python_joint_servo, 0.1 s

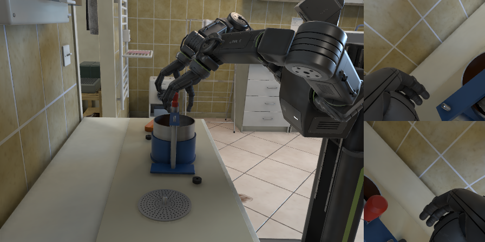R joints 131 29 -123 102 90 -53 62, 561 -77 1023, 0 0 -100, 98 19 1, 44, tips 12 11 105, 18 67 105, 3 67 105, -11 68 103, -23 70 92. L joints 130 44 -116 113 82 -69 73, 524 154 1027, 0 0 -100, -100 -4 0, 44, tips 13 -11 104, 18 -67 106, 3 -68 106, -11 -68 103, -23 -70 92. Torso joints 625. Base. Camera 538 997 1275, -3 -95 -32, -100 1 4
right.servo_j([2.291, 0.505, -2.144, 1.773, 1.573, -0.918, 1.082])
right.gripper.move(0.044)
right.move_thumb(0.012, 0.011, 0.105)
right.move_index(0.018, 0.067, 0.105)
right.move_middle(0.003, 0.067, 0.105)
right.move_ring(-0.011, 0.068, 0.103)
right.move_little(-0.023, 0.070, 0.092)
left.servo_j([2.266, 0.767, -2.023, 1.978, 1.424, -1.202, 1.268])
left.gripper.move(0.044)
left.move_thumb(0.013, -0.011, 0.104)
left.move_index(0.018, -0.067, 0.106)
left.move_middle(0.003, -0.068, 0.106)
left.move_ring(-0.011, -0.068, 0.103)
left.move_little(-0.023, -0.070, 0.092)
torso.move(0.625)
base.move(0.000, 0.000, 0.000)

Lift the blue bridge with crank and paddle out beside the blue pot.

right.servo_j([2.352, 0.447, -2.150, 1.835, 1.555, -1.013, 1.332])
right.move_index(0.018, 0.068, 0.105)
right.move_little(-0.023, 0.069, 0.091)
left.servo_j([2.239, 0.737, -2.009, 1.933, 1.424, -1.168, 1.222])
left.move_index(0.018, -0.068, 0.106)
left.move_middle(0.003, -0.068, 0.105)
left.move_little(-0.023, -0.069, 0.092)
